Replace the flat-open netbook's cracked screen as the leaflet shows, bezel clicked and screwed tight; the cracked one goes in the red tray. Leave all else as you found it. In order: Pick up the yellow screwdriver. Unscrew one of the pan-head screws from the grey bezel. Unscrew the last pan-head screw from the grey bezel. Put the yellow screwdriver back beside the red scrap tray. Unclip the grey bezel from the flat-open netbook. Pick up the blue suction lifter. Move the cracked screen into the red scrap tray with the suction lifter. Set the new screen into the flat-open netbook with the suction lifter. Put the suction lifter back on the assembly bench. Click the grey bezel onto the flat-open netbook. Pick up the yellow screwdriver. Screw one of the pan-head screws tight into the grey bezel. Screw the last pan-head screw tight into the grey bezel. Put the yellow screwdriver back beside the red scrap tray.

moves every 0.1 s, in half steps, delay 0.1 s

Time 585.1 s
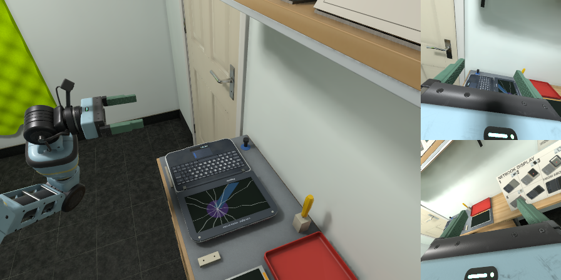C540 R471566183587529540532530410110e400595104 L452586385593506536536503407110e379657375

hold
R500492500 L500494500
R497478500e494478500 L497478500e493476504
R496462498e492464499 L497460500e488460502
R496454498500500497500e489454499 L497452500500500497500e489454499
R500460500e489454499 L500460500e490460498
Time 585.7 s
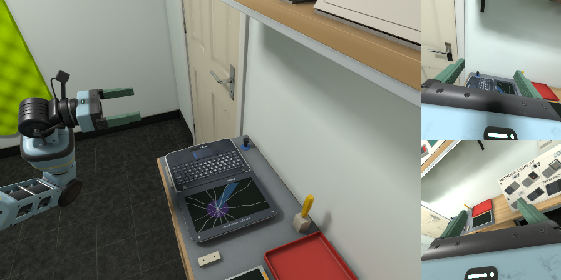C540 R470559183587529541532530410110e399590103 L451580385593506536536503407110e378651376

R503472500e492462499 L503474500e492468496
R506490500500500503500e497480500 L504492502500500503500e492484497
R503502500e499496498 L503502500
Re498498501
hold
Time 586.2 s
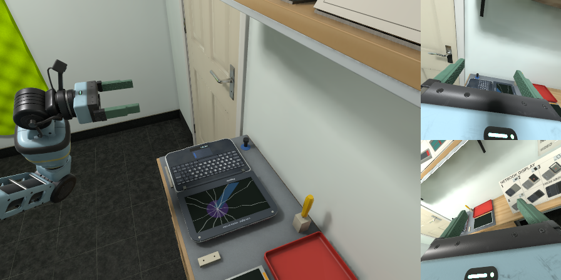C540 R471555183586530541532530410110e397582103 L452576385593507536536503407110e375645375

hold
hold
L500500500 B501502501
B503505502
B505509504
B508513505
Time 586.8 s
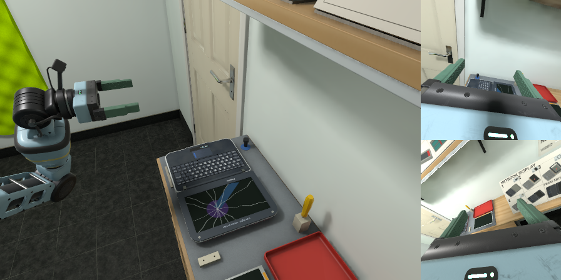C540 R471555184586529541533530410110e398582104 L451575386593506536536503407110e375645376

B510517507
B512520508
B514523510
B515526511
B516529512
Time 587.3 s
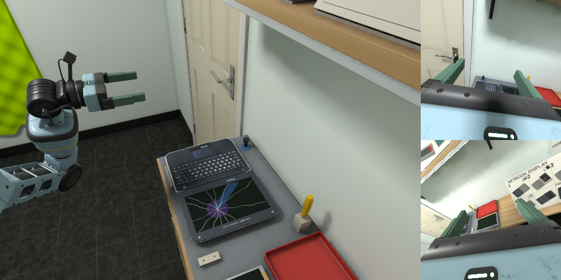C540 R478555198585529544535530411110e406582116 L452575399592506539539503408110e376645387

B518532513
B520534514
B521535515
B521536515
B521537516
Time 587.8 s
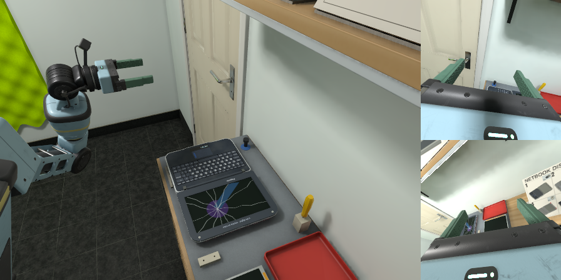C540 R487555220583529547539530413110e421582137 L452575420590506543543503410110e377645406

B522538516
B522538516
B522538515
B522538515
B521536515
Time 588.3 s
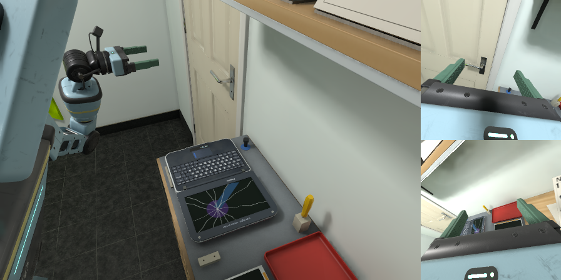C540 R498555250580529552544530415110e437582163 L450575448587506549549503413110e376645429

B520535515
B519533514
B518531513
B516528512
B515525511
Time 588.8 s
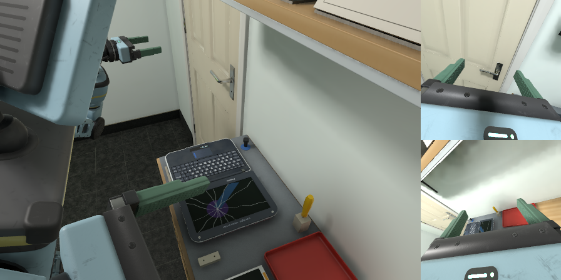C540 R506555278577529557549530418110e449582188 L448576473584506553553503415110e375645450

B513522509
B511519508
B509516506
B507512505
B505508504
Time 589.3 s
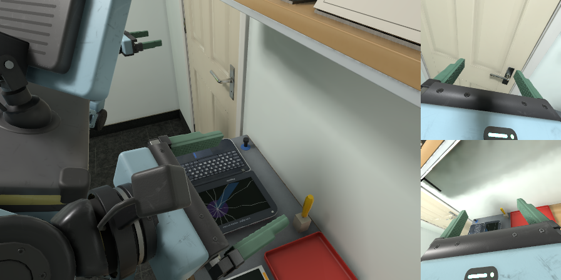C540 R510555298575529560552530420110e457582203 L445576490582506557557503418110e373645463

R501500497 B503504502
hold
hold
hold
hold
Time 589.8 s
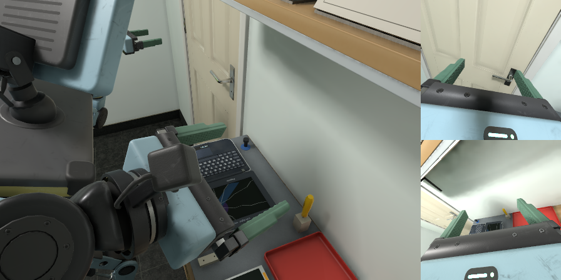C540 R511555301574529560553530420110e458582206 L444575493582506557557503418110e373645465

hold
E498500
E482500
E453500
E418501
E391501
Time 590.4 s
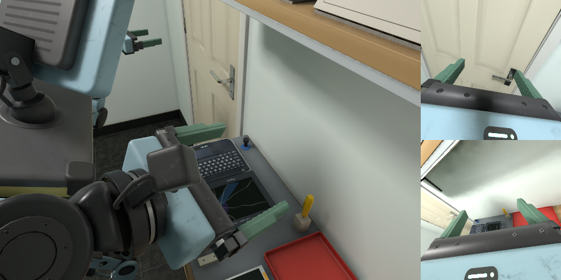C540 R511555301574529560553530420110e458582206 L444575493582506557557503418110e373645465

E379501
E386501
E410501
E444500
hold
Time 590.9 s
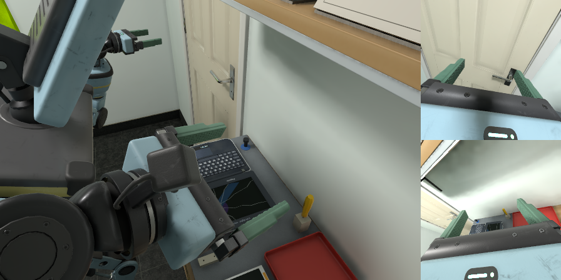C540 R511555301574529560553530420110e458582206 L444575493582506557557503418110e373645465

hold
hold
hold
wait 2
E498500
E482500
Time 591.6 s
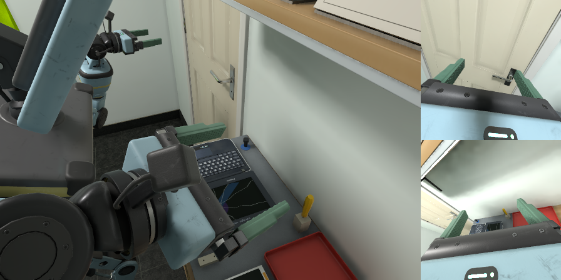C540 R511555301574529560553530420110e458582206 L444575493582506557557503418110e373645465

E454500
E426500
E415500
E426500
E454500
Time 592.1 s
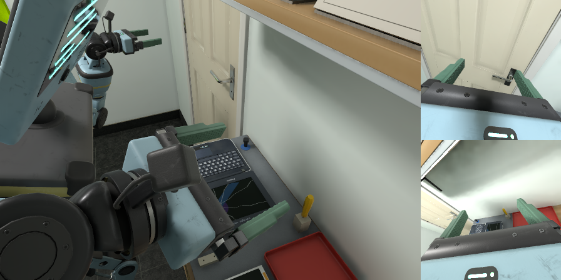C540 R511555301574529560553530420110e458582206 L444575493582506557557503418110e373645465

hold
hold
hold
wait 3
E504500
E523500
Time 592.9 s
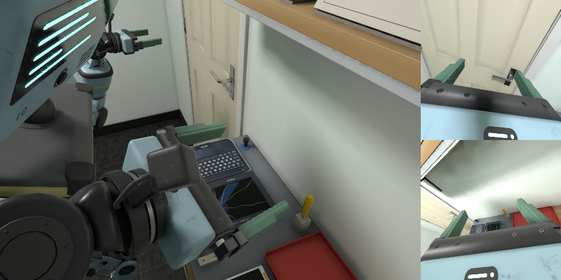C540 R511555301574529560553530420110e458582206 L444575493582506557557503418110e373645465

E552500
E578500
E585500
E569500
hold
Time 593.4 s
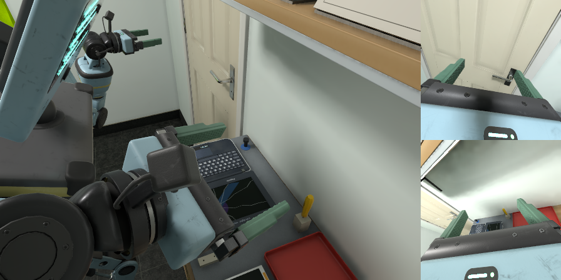C540 R511555301574529560553530420110e458582206 L444575493582506557557503418110e373645465

hold
hold
hold
hold
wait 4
Re494496498
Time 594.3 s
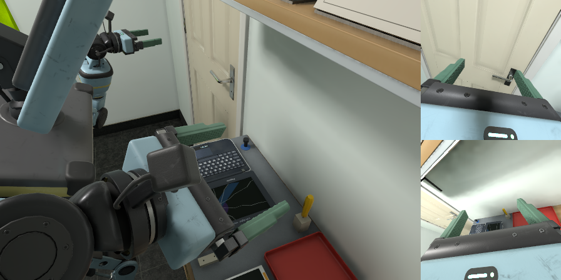C540 R511555301574529560553530420110e458582206 L444575493582506557557503418110e373645465

R501500498
Re491496497
R501500498500500500460e484490496
R524510486491496497460e523524506
R566530467472490494460e566574522
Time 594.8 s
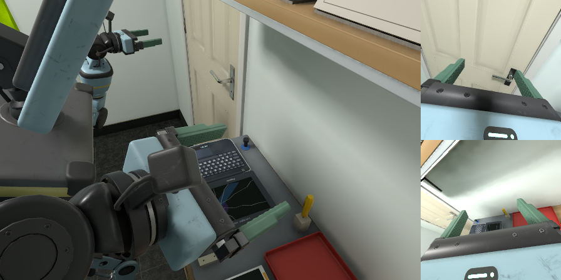C540 R511555301574529560553529420110e456581206 L444575493582506557557503418110e373645465

R592548459460482492460e572584531
R597562463455478490466e543558522
R587570479453472489500e526530516
R578578497450464490500e541526528
R570582513450456492500e561534544
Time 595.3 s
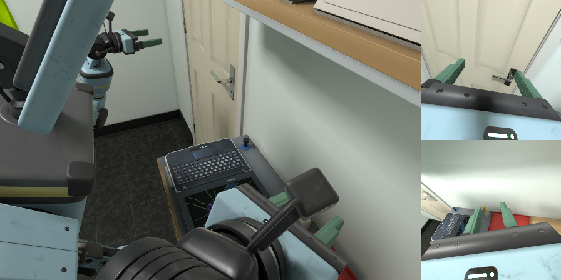C540 R533569293566545560569497427040e470597211 L444576493582506557557503418110e373645465

R559582530452452491500e564534551
R546580543453448489500
R534574547455446490500
R526570552457444489500
R520562556464442489500
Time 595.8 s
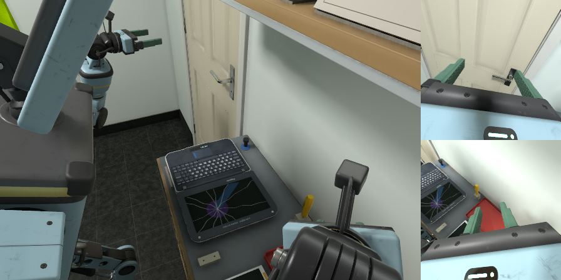C540 R547591303541568561591466477040e487605226 L444575493582506557557503418110e373645465

R513558558464440489500
R507554556464440489500
R501550556466438489500
R498544552467438490500
R496540552469436491500e533478561
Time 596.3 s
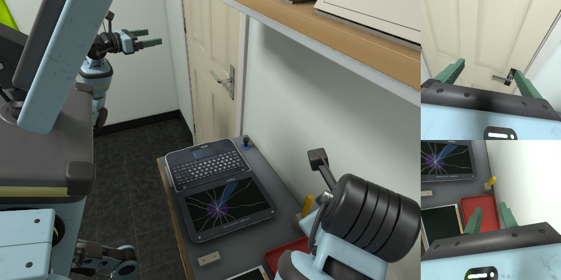C540 R550607318516585551581460542040e500607244 L444575493582506557557503418110e373645465

R492534550471436492500e527460548
R489530547470436493500e524454549
R489526541470436493500e523450553
R488520538470434495500e519442554
R489516536472436496500e515438557
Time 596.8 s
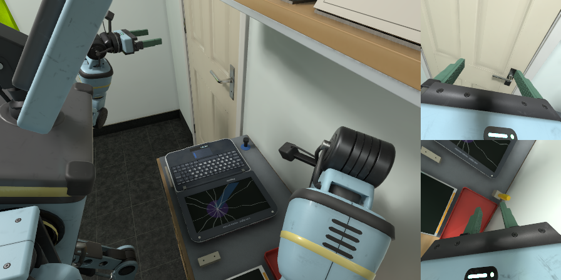C540 R548615331498595531542473587040e507597260 L444575493582506557557503418110e373645465

R492514533472436496500e511440562
R498516529471436498500e504442563
R519526528481444493500e503454556
R551538529495456483500
R552538521502472484500
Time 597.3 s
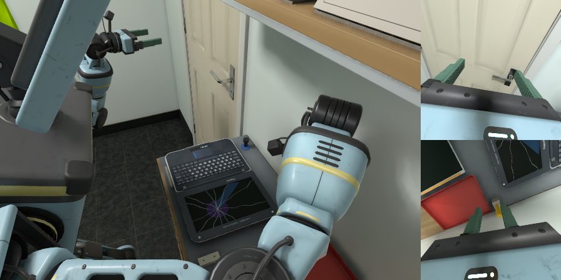C540 R547621341493600499477499597040e510581276 L444575493582506557557503418110e373645465

R526516510
hold
hold
hold
hold
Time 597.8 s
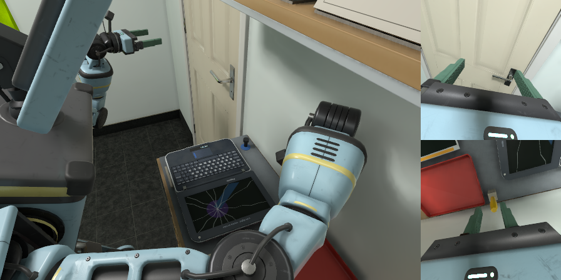C540 R554625344500600500465500594040e510582280 L444575493582506557557503418110e373645465

R508514507
R514530514
R511546510
R505554504
R502560501498500499500
